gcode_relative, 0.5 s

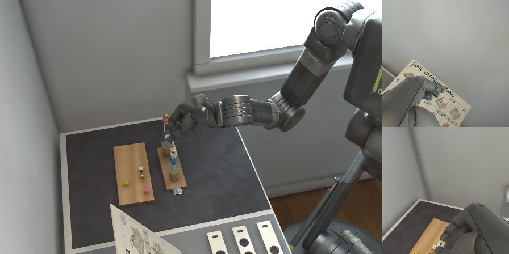R 397 -429 198, 62 -27 -74, -40 -91 0, 1, tips 15 36 124, 16 59 125, 6 44 67, -10 41 59, -22 41 53. L 511 106 387, -5 -98 -17, -100 5 1, 96, tips 15 12 123, 21 -106 124, 4 -106 125, -13 -107 122, -28 -104 102. Base. Camera 944 234 1088, -48 -51 -71, -73 69 0

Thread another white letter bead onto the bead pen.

T1 G91 G1 X0.0 Y2.3 Z-7.2 A-0.3 B0.2 C-1.3 S0.0
T2 G91 G1 X-0.2 Y-0.1 Z0.1
